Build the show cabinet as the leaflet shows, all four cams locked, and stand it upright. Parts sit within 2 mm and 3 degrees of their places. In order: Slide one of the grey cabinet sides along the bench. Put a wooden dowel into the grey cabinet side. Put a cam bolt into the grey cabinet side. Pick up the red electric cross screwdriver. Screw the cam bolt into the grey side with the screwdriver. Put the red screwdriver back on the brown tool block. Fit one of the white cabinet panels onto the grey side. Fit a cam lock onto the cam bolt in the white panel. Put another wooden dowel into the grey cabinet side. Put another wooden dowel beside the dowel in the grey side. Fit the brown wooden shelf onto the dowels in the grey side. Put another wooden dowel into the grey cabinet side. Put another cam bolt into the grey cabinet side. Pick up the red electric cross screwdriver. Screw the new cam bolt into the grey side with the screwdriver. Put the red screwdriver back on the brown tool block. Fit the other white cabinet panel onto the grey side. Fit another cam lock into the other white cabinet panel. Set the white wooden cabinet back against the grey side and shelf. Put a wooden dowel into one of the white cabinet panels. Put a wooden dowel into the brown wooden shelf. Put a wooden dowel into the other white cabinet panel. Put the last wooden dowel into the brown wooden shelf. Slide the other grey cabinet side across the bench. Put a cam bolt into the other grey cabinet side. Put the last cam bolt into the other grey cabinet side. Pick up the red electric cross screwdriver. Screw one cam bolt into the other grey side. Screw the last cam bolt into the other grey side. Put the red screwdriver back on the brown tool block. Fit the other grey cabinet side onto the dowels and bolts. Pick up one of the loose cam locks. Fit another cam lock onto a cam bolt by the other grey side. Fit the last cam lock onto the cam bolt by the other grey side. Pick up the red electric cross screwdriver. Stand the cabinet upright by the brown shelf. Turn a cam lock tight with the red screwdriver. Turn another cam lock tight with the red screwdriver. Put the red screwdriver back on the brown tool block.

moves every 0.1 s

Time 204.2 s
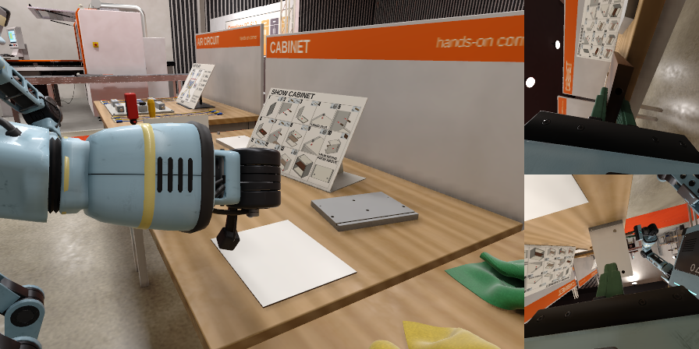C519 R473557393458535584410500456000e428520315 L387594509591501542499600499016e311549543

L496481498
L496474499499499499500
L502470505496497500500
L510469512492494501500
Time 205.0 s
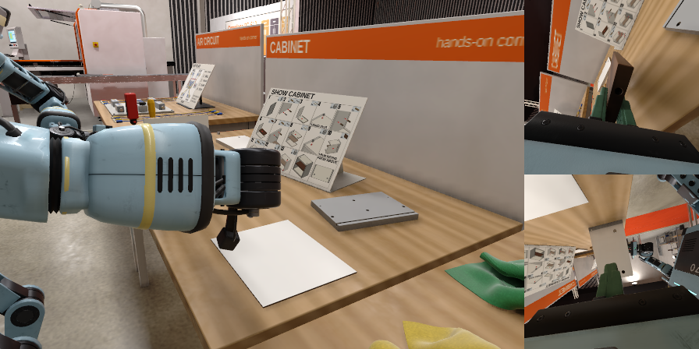C519 R473557393458535584410500456000e428520315 L399570521578522559496595469016e313538550

L529463520480484502500e524487504
L528463517479484502500e528488501
L528465512478483501500e532491498
L527467507476483502500e536493493
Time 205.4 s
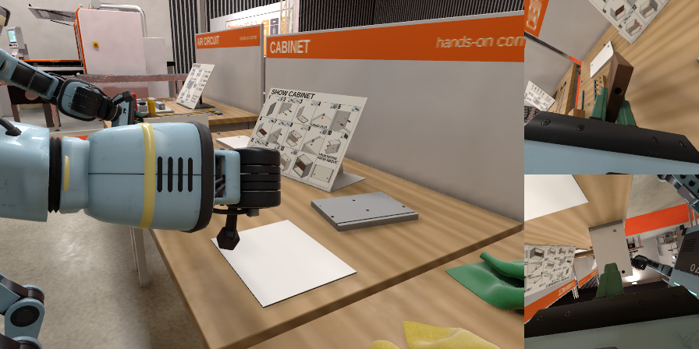C519 R473557393458535584410500456000e428520315 L411555528560547565504579439016e325533551

L525471500475483503500e540496489
L522475493475482502500e542498484
L519477484475482503500e544495481
L517476476474483504500e542473488
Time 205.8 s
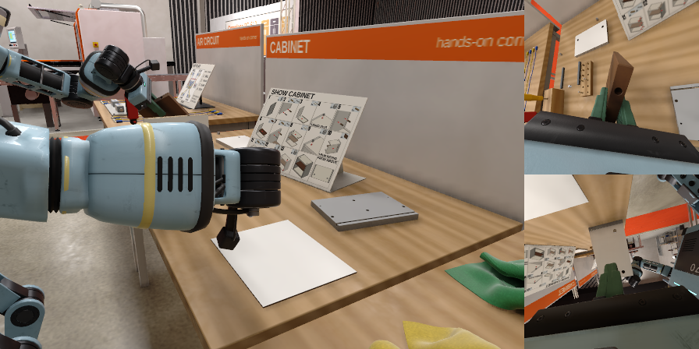C519 R473557393458535584410500456000e428520315 L420546525542571557518555418016e344531544

L512481468474484506500e538457495
L506485461474485508500e532458494
L499491454474486510500e527470490
L494492449475487510500e523477488
